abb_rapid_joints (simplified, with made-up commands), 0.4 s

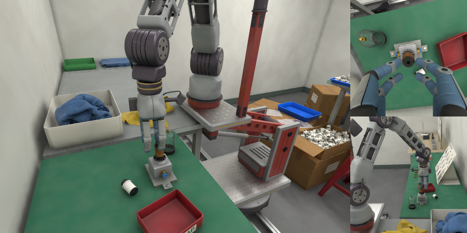R joints -42 25 113 0 43 -39, 665 331 118, 0 0 -100, 16 99 0, 28, tips 19 -22 146, 18 22 147, -18 22 146, -18 -21 146. Torso joints 372. Camera 798 779 433, -36 -81 -45, -92 40 1
MoveAbsJ [-41.8,24.7,112.8,0.1,42.8,-39.2], v10, fine, tool0;
g_MoveTo 27.7;
Set_thumb [18.7,-21.8,146.2];
Set_index [18.4,21.9,146.8];
Set_middle [-18.4,22.0,146.4];
Set_ring [-18.4,-21.3,146.4];
Set_torso [371.7];

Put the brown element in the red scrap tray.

MoveAbsJ [-41.4,23.3,115.4,0.0,41.5,6.9], v40, fine, tool0;
g_MoveTo 18.8;
Set_thumb [18.7,-18.3,146.2];
Set_index [18.4,16.4,146.8];
Set_middle [-18.4,18.4,146.4];
Set_ring [-18.4,-16.3,146.4];
